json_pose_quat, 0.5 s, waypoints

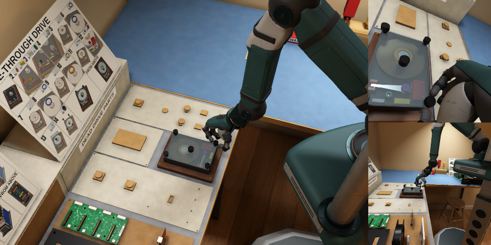R 367 269 41, -22 7 -97, 91 38 -18, 13, tips 17 27 106, 17 67 107, 6 44 74. Base. Camera -340 606 1145, 59 -19 -79, -31 -95 0
{"arm": {"position": [0.367, 0.269, 0.041], "rotation": [0.113, -0.555, -0.823, 0.034], "gripper": 0.013, "thumb": [0.017, 0.027, 0.106], "index": [0.017, 0.067, 0.107], "middle": [0.006, 0.044, 0.074]}, "base": [0.000, 0.000, 0.000]}

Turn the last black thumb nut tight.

{"arm": {"position": [0.371, 0.267, 0.042], "rotation": [-0.062, -0.266, -0.955, 0.111], "gripper": 0.014}}
